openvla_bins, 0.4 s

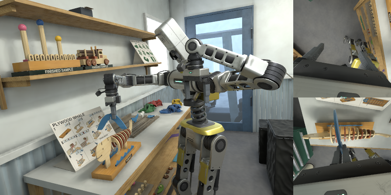R -179 106 1084, 9 98 18, 12 -19 97, 5. L 207 2 810, 9 98 18, -41 -12 90, 110. Base. Camera 553, -9 -98 -18

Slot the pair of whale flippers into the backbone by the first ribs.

121 142 74 131 162 134 1 128 128 128 128 128 128 255 128 128 128
